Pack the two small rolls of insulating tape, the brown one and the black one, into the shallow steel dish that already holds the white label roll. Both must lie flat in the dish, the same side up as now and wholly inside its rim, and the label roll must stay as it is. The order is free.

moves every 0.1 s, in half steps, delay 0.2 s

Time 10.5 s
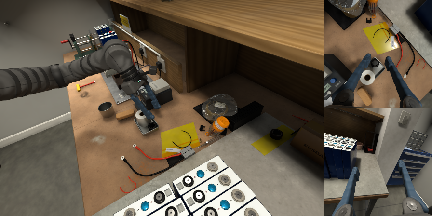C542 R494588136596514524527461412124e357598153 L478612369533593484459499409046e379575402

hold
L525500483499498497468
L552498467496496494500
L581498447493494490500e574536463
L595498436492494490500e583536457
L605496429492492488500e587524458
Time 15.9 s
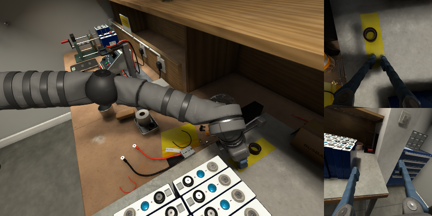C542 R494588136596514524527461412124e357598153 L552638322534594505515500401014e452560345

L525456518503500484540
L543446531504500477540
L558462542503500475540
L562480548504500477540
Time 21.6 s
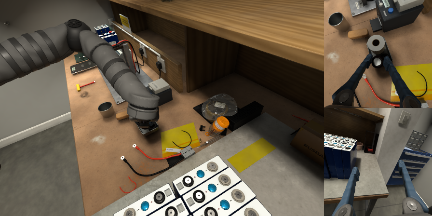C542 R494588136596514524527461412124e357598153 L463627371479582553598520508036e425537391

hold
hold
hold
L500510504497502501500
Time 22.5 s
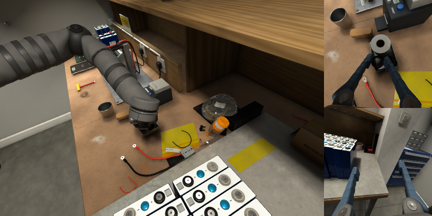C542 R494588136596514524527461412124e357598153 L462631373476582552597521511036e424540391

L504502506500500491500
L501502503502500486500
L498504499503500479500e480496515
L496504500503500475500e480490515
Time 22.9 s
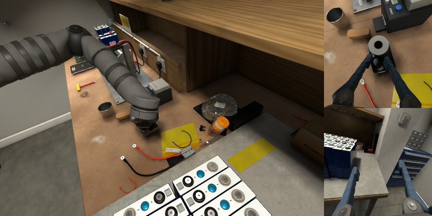C542 R494588136596514524527461412124e357598153 L463631375478583552598519511036e423540392

L496504500502500477500e480490515
L496504498502500481500
L498506499500500489500
L498508499
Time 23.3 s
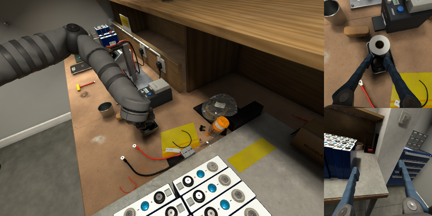C542 R494588136596514524527461412124e357598153 L462632375491584553599504511036e418539396

hold
L500504500
hold
hold
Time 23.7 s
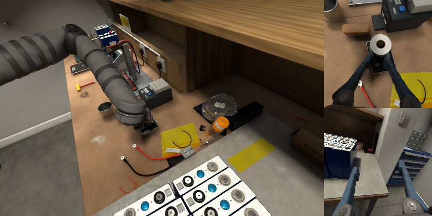C542 R494588136596514524527461412124e357598153 L462633375494584554599501511036e418540396

hold
L500500500501500498510
hold
hold
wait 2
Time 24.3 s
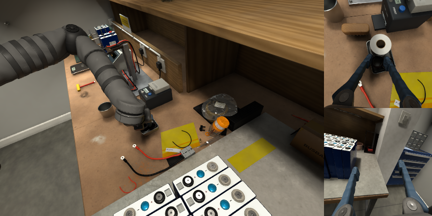C542 R494588136596514524527461412124e357598153 L462633375494584554599500511036e418540396

hold
L500496500
L503478499
L506454496
L518426489
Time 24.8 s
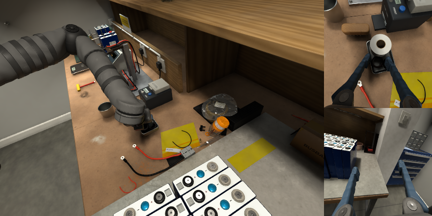C542 R494588136596514524527461412124e357598153 L462633375494584554599500511047e418540396

L526408481
L535408476
L534424478
L524454485
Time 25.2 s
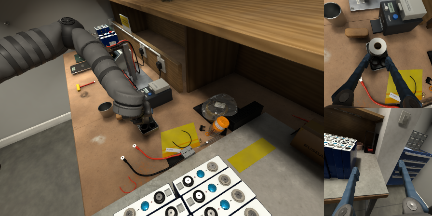C542 R494588136596514524527461412124e357598153 L465620372495584554599500511047e419531395

L512478492
hold
hold
hold
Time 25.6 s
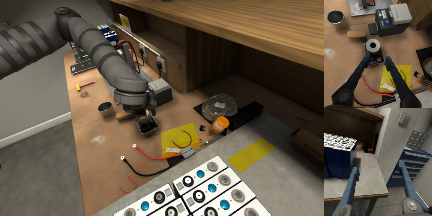C542 R494588136596514524527461412124e357598153 L469612370494584554599500511047e421527393

L522500490497510501467
L546500481497522503500
L569498470494534504500
L580496464493542506500
L588496461491544505500
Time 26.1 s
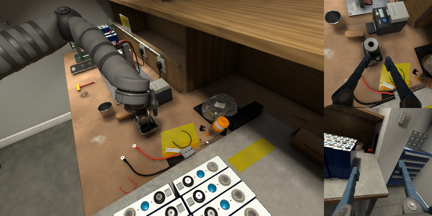C542 R494588136596514524527461412124e357598153 L474612368497585553600501503046e424527391

L591496458490546502500
L589496459490546502500
L586496460490546502500
L584498459492546503500
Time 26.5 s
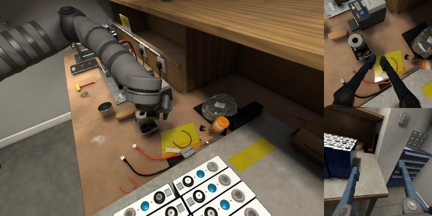C542 R494588136596514524527461412124e357598153 L487611362507587549598504480014e428527387

L582502460492546503500
L580502459490546502500
L576504462490546502500
L575504461490546502500
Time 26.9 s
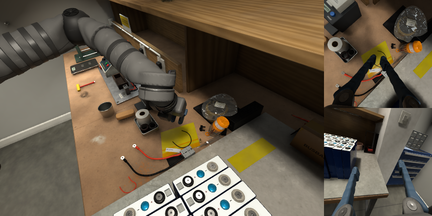C542 R494588136596514524527461412124e357598153 L504611354518590539587504450014e434529382

L575508460492544503500
L588512450495542502500
L602520441497540501500
L608530432498542499500
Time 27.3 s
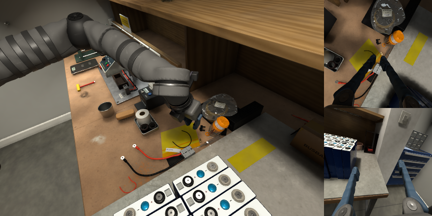C542 R494588136596514524527461412124e357598153 L518612347525593528570503428014e439532377

L607538428498542499500
L602546425498544499500
L597552427498546499500
L583562439498546499500
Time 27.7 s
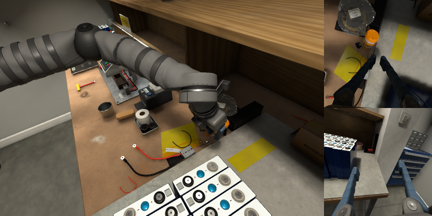C542 R494588136596514524527461412124e357598153 L537617335530593520549503413014e448539362

L565568453496542500500
L543564469496536500500
L526552481496526500500
L513532491498516499500
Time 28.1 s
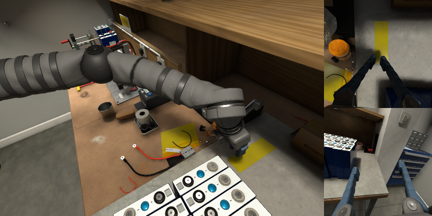C542 R494588136596514524527461412124e357598153 L551628325533594510524502403014e453549346

hold
L503504499
hold
hold
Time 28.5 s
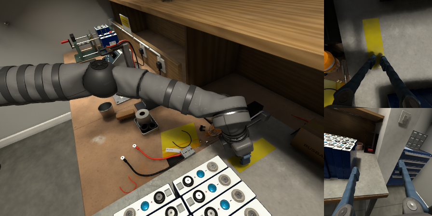C542 R494588136596514524527461412124e357598153 L553634323533594505515500401014e454552343

L498512499
L498524499
L498530499
L500524500499500497500
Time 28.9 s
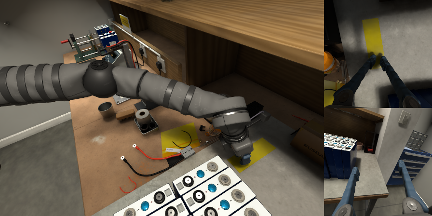C542 R494588136596514524527461412124e357598153 L553635323534594505515500401014e454553343

L507514503501500494500
L516506509502500490500
L530506516502500486500
L538504522503500479500
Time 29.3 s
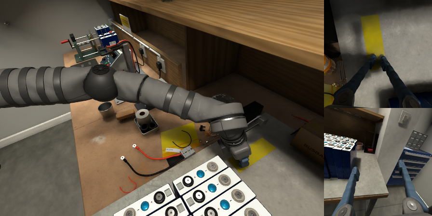C542 R494588136596514524527461412124e357598153 L553638323536593505515500401014e453555343

L548504526503500475500
L551504528504500471500
L555504529505498469500
L554504531505498469500
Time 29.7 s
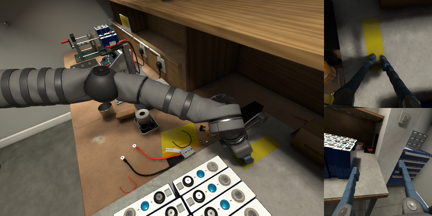C542 R494588136596514524527461412124e357598153 L559638326545589507515500401014e453557344

L552504530504500471500
L549506527503500473500
L543506522504500477500
L532506517504500482500
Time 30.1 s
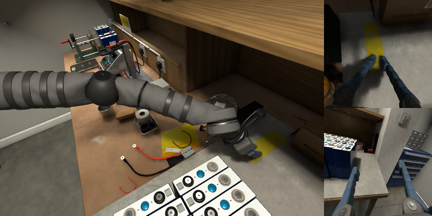C542 R494588136596514524527461412124e357598153 L569637332561578509515500401014e452561343

hold
L508508506
L503508503
hold
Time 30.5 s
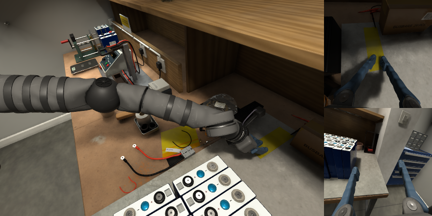C542 R494588136596514524527461412124e357598153 L575637334569572510515500401014e452563340

hold
L496484500
L487460499
L469426497499500502500
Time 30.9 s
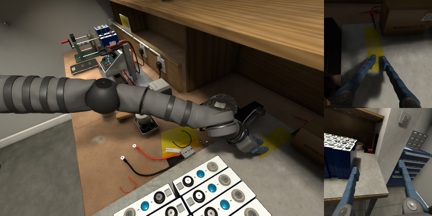C542 R494588136596514524527461412124e357598153 L575637335569572511515500401014e452564340

L444408497499500506500
L420406501497500512500
L402414504498500514500
L392424506497500516500
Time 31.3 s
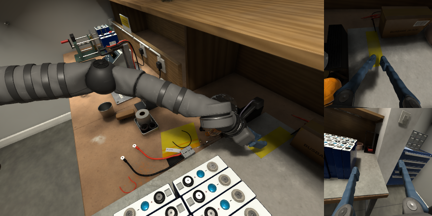C542 R494588136596514524527461412124e357598153 L569625334568573511515500401014e450556353

L385432507498500519540
L381442510496500523540e453426575
L376450512495500526540e452430566
L373462515496500529540
